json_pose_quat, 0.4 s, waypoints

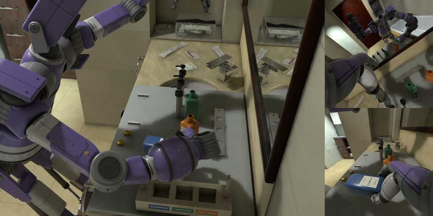R 485 -10 117, -58 12 -81, 17 99 2, 49, tips 15 14 125, 23 78 125, 6 78 125, -10 40 61. L 493 343 486, 0 0 -100, -100 0 0, 96, tips 15 12 123, 21 -106 124, 4 -106 125, -13 -107 122. Base. Camera 570 -843 921, -12 79 -60, 99 15 0
{"right": {"position": [0.485, -0.010, 0.117], "rotation": [0.308, -0.076, -0.948, -0.038], "gripper": 0.049, "thumb": [0.015, 0.014, 0.125], "index": [0.023, 0.078, 0.125], "middle": [0.006, 0.078, 0.125], "ring": [-0.010, 0.040, 0.061]}, "left": {"position": [0.493, 0.343, 0.486], "rotation": [0.000, 0.706, -0.708, 0.002], "gripper": 0.096, "thumb": [0.015, 0.012, 0.123], "index": [0.021, -0.106, 0.124], "middle": [0.004, -0.106, 0.125], "ring": [-0.013, -0.107, 0.122]}, "base": [0.000, 0.000, 0.000]}

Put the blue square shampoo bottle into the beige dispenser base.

{"right": {"position": [0.484, -0.010, 0.134], "rotation": [0.205, 0.017, -0.976, -0.076], "gripper": 0.034, "thumb": [0.016, 0.032, 0.122], "index": [0.023, 0.069, 0.124], "middle": [0.006, 0.069, 0.123], "ring": [-0.010, 0.042, 0.056]}}
